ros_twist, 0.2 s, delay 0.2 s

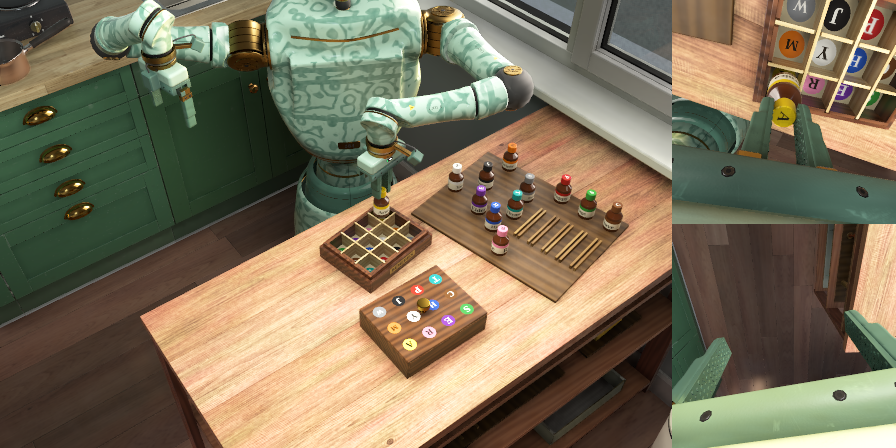R 362 -393 329, -1 1 -100, 74 67 0, 110. L 447 52 123, -1 0 -100, 65 -76 -1, 21. Base. Camera 1656 -99 1237, -71 2 -71, 7 100 -4

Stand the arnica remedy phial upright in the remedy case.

right_twist: {linear: {x: 0.000, y: 0.000, z: 0.000}, angular: {x: 0.00, y: 0.00, z: 0.00}}
right_gripper: {position: 0.110}
left_twist: {linear: {x: 0.000, y: 0.001, z: -0.063}, angular: {x: 0.00, y: 0.00, z: 0.00}}
left_gripper: {position: 0.012}
cmd_vel: {linear: {x: 0.000, y: 0.000}, angular: {z: 0.00}}
